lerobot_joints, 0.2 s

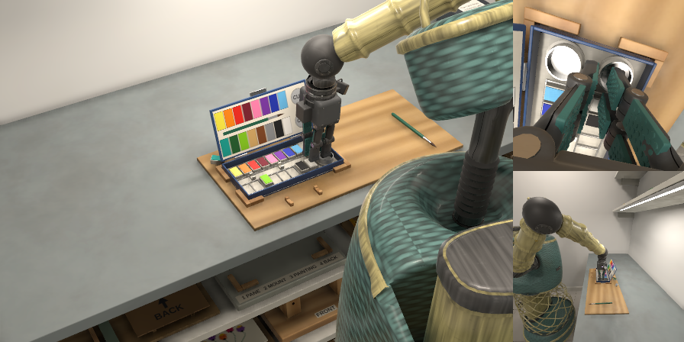R joints 131 18 53 117 -60 -57 -29, 595 40 803, 0 1 -100, -96 -27 0, 13. Torso joints 417. Camera -638 466 1827, 75 -18 -64, -23 -97 -1
{"j1.pos": 130.6, "j2.pos": 18.4, "j3.pos": 53.3, "j4.pos": 116.5, "j5.pos": -59.9, "j6.pos": -57.3, "j7.pos": -29.4, "grip.pos": 11, "t1.pos": 416.8}

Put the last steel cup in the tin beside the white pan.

{"j1.pos": 131.0, "j2.pos": 18.1, "j3.pos": 53.4, "j4.pos": 116.4, "j5.pos": -59.7, "j6.pos": -57.7, "j7.pos": -29.3, "grip.pos": 12, "t1.pos": 416.8}
